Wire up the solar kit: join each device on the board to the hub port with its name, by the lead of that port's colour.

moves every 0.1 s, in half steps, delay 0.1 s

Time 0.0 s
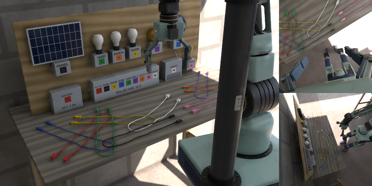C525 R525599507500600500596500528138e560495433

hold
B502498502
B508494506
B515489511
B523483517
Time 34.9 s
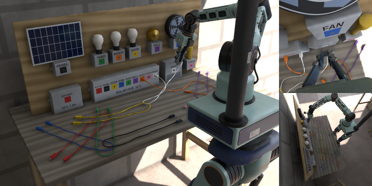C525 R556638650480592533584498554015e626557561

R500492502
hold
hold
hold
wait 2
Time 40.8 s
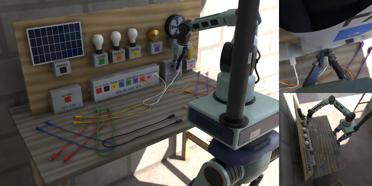C525 R552653655486593534584493554015e616564568

hold
hold
R493502514
R500502502
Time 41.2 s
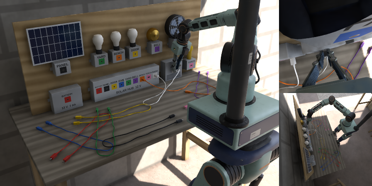C525 R552653655486593534584493554015e617564568

R508502488
R516498476
R517484472
R514466479496500503500
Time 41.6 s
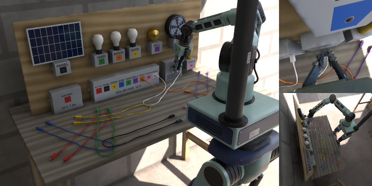C525 R554652651484592537584492554015e622560564

R508444490495500505500
R504428497493500507500
R502432500495500507500
R500452502497500505500
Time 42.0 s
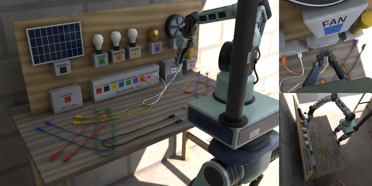C525 R556638650480592533584498554015e626556561

R500476502498500502500
hold
hold
R500500500
hold
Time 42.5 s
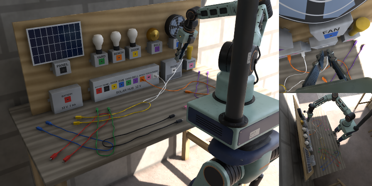C525 R556635650479592533584500554015e626555560

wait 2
R500520500
R500542500e506528507
R500558502498500502500e506536509
R500560502e502534510
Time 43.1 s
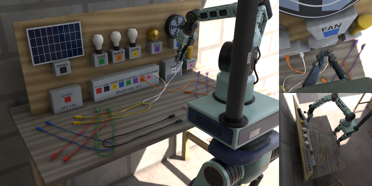C525 R556641650479592532584500554015e626559562

R500556500
R498544500
R496528503
R497514505
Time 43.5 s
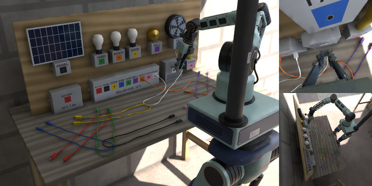C525 R556652650478592532584501554015e626564564

R495504507
R494500509
R493500514
R491500516
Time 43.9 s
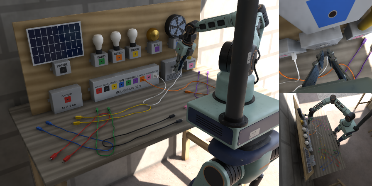C525 R554653652478592532584501554015e624566565

R489500515
R489500517
R489500517
R489500517
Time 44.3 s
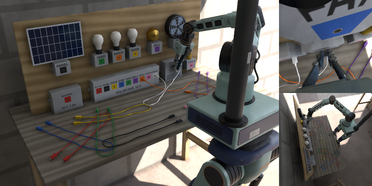C525 R552654655478592532584501554015e621567566

R489500518
hold
hold
R486500523
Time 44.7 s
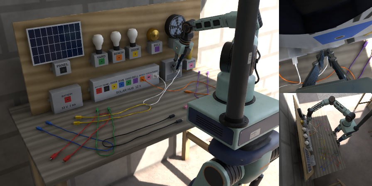C525 R552654655480593530584501554015e619567567

R483500528
R482500530507498503500
hold
hold
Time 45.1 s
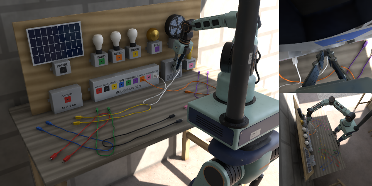C525 R552653655481594528584501554015e618568568

R494500511
R503500495
R507500494502498510500
R506498499493500514500
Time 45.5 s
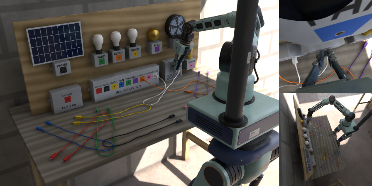C525 R553653654477592531584503555015e622567566

R501500506492500512500
R494502509
R492500512
R489500517
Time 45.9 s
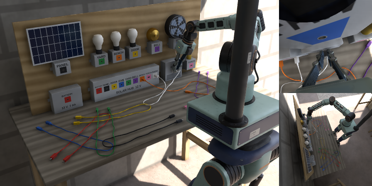C525 R553654655473592527584509554015e622570567

R489500517
hold
hold
R486500521e493512506
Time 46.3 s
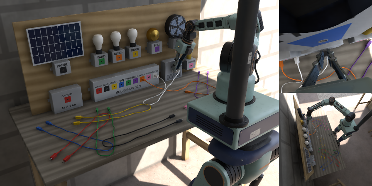C525 R553654655473593526584509554015e621571567

R483500528e487516509
Re491512506
R483500528
hold
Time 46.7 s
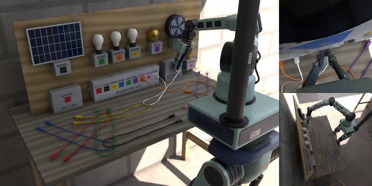C525 R553653655474593525584509554015e620572568

hold
R492500510513500495500
R499500494518500488500
R500500490517498484500
R498498492511498485500
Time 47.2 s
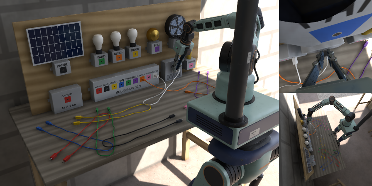C525 R552653654481592534584498554015e621566566

R495500503506500491500
R494502509
R492502512
R491500516
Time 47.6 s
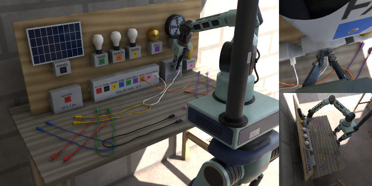C525 R552653655485592535584493554015e618564567

R491500516
R491500516
hold
hold
R488500523
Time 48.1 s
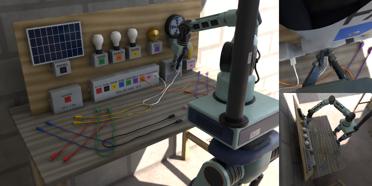C525 R552653655486593535584493554015e618565567

R485500528
R483500528
hold
hold
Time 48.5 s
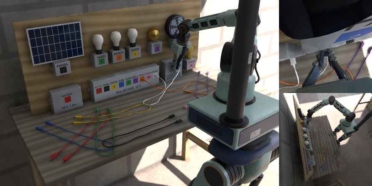C525 R552653655487593533584493554015e616565568

R493502516
R500502502e524500489
R510500488
R516498476
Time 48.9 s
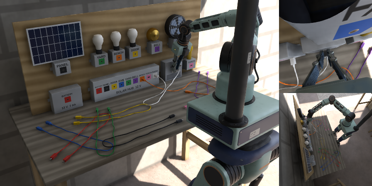C525 R552654654485592536584493554015e620564566

R519486472498500500500
R514468481496500503500
R508444490495500505500
R504426497493500507500
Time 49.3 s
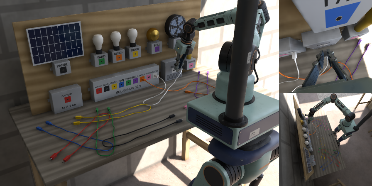C525 R556646650483592535584495554015e625560562

R502432500495500507500
R502452502497498507500
R500476502
R500492502498500500500
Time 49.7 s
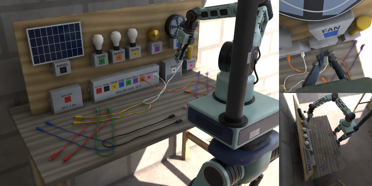C525 R556635650478592532584500555015e627557560

hold
hold
hold
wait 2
R496512489505508503500
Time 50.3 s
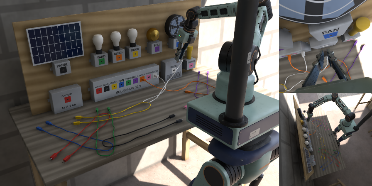C525 R556635650479592532584500555015e626556561

R491524477511516506500e521490483
R487534468518522509500e522482479
R486542460518528511500e512474481
R483546455520530510500e502476487
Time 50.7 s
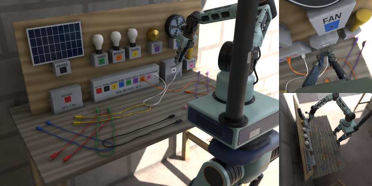C525 R554641645480588544590500543015e630552557

R483546455520528508500e498500500
R483546457520528506500e500530512
R486544462520528506500e500552520
R488540472517522505500e495558524
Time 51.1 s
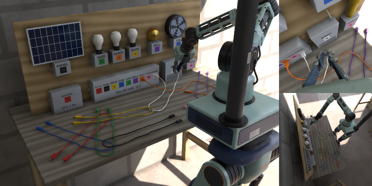C525 R551651635486579560597500523015e630557559

R490538482511516504500e496552519
R494538491506508501500
R499536496502504500500
R500534500
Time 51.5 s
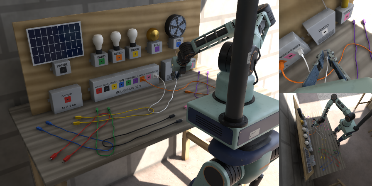C525 R549660631491574567599500513015e629566562

R500532500
R500518500
hold
hold
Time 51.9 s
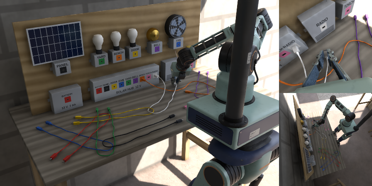C525 R549665631491574567599500513015e628569563

hold
R500500500500500500517
hold
hold
hold
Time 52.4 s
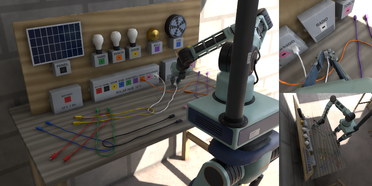C525 R549665631491574567599500513031e628569563

R500496500e504504499
R500474502e509482492
R505452503496500499500e505454487
R515454505483500497500e499434484
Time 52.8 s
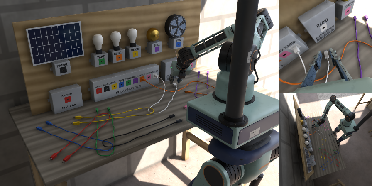C525 R549662631491574567599500513032e629565562

R522466508471500496500e491430486
R518478511471500498500
R509486506479500498500
R507492503489500498500
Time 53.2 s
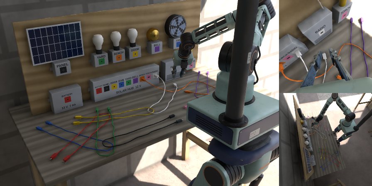C525 R553655633493585552599500513032e627554560

hold
R502500500498500500500
hold
hold
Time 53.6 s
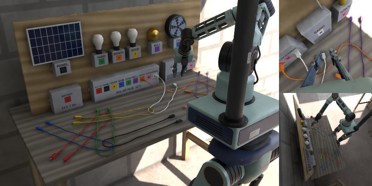C525 R553654633493587549599501513032e627554560

hold
hold
R487522495492496500500
R473542489485492497500
R476550491487492497500
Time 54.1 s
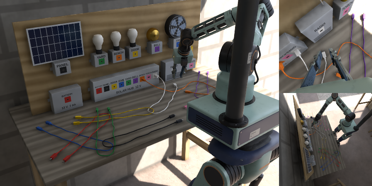C525 R551658632493590544599500516032e624556562

R487546495493494497500e489532517
R495532497
R500518498498500500500
R500506500
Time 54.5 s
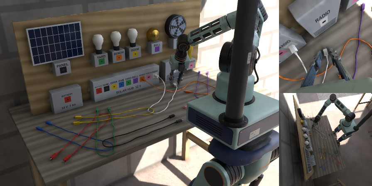C525 R549666631493591540598500518032e622561564

hold
hold
R500500500500500500468
hold
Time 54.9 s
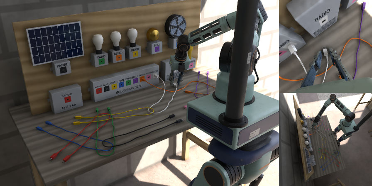C525 R549666631493591540598500518032e622561565

hold
hold
hold
hold
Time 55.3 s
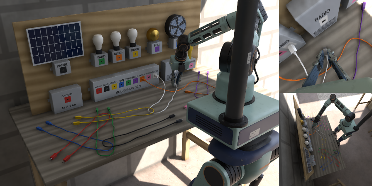C525 R549666631493591540598500518015e622561564

hold
hold
R500474500502498500500
R501444504502496500500
R504418509502492502500e516456476
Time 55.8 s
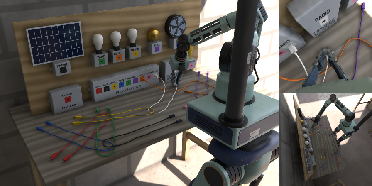C525 R549662631492591541598500519015e622557563

R509408516502486502500e525460470
R517416531506478501500e531474471
R520432549509470502500
R524452558511466504500
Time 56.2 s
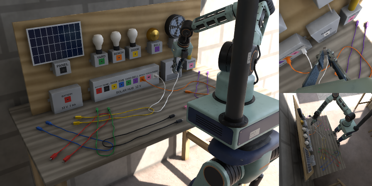C525 R551644636486589543595500532015e629551557

R524462558511468506500
R522472547509474504500
R515480532507480503500
R508492517
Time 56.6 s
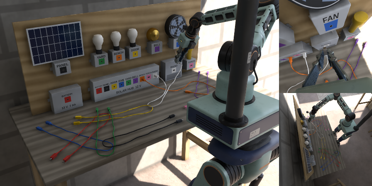C525 R556636648473586544586500552015e635556555

R501498506502496500500
hold
R500500500
hold
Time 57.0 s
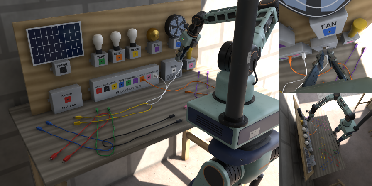C525 R556635649472585544584500555015e635557555

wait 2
R500520500
R500542500
R500556502
R500560500e500534510
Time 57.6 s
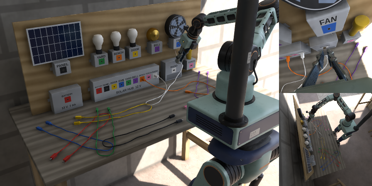C525 R556641649472585544584500555015e635560557

R500554500
R500544502
R499526504
R497514505
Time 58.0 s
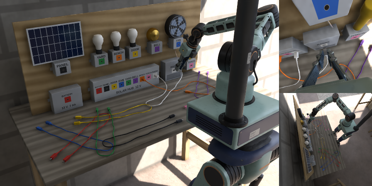C525 R556652649472585544584500555015e634565558

R495506507
R492502510
R490500512
R491498516
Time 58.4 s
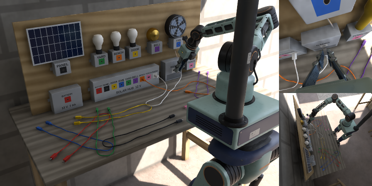C525 R555654651472585544584500555015e632566560

R491498516
R488498519
R485500526502500502500
R483500526
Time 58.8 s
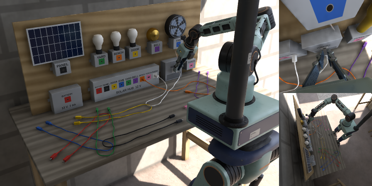C525 R554654653472586542584500555015e629567562

R488498521
R488500521
hold
hold
R494500509
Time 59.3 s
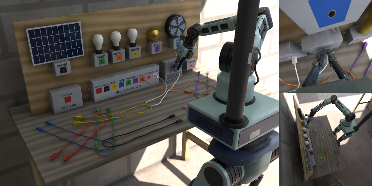C525 R553654654473587541584500554015e628568563

R500500500507500503517
R500500500505500503500
hold
hold
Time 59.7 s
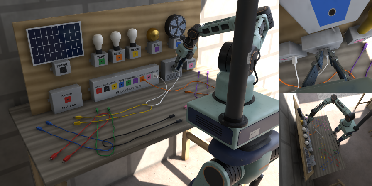C525 R553654654472586543584500554031e630567562

hold
R500500498
hold
hold
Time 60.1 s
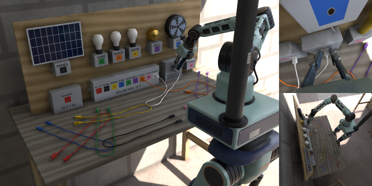C525 R553654654472585544584500554032e630567562

hold
R511480483500498500500
R519462461502494500500e536472468
R524454438508486498500e555468450
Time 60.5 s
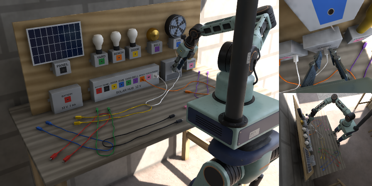C525 R555649650471585544583500556032e634564558

R521462424512476498500
R514478428516472499500
R504492440518470500500
R499502447521470502500e549514451
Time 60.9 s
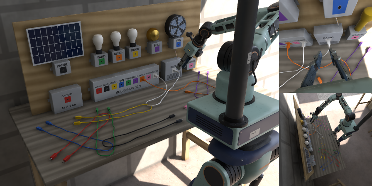C525 R559644635463580548571491570032e646559546

R500502451523470503500e549518449
R500500451524470505500e537500452
R498502451524470505500e520472459
R500504451522470506500e507456466
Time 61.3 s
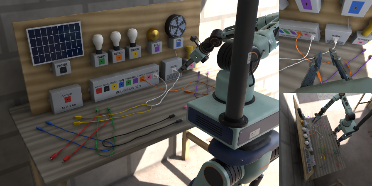C525 R559644624449569552554479581032e655559536

R500502451520470506500e500454471
R500502449518470507500
R499502443516468507500e482444489
R500502439511466506500e476446495
